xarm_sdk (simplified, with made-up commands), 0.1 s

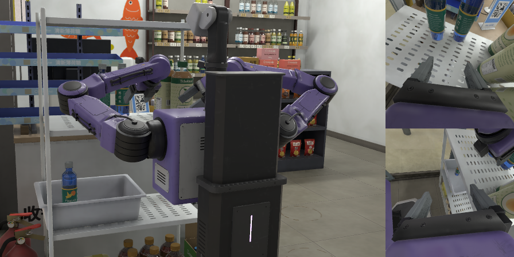R 347 -40 479, 36 70 -62, 93 -18 33, 94. L 556 74 481, 76 15 -63, 19 -98 0, 76. Camera -1114 626 694, 89 -42 -18, -43 -90 2
right.set_servo_cartesian([347.3, -40.5, 479.4, 151.8, -45.4, 99.8])
right.set_gripper_position(850)
left.set_servo_cartesian([556.4, 73.8, 480.7, -179.7, -51.2, 10.7])
left.set_gripper_position(688)

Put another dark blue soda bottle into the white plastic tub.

right.set_servo_cartesian([347.3, -40.6, 479.6, 151.8, -45.4, 99.9])
left.set_servo_cartesian([619.7, 63.1, 486.2, -180.1, -53.7, 12.0])
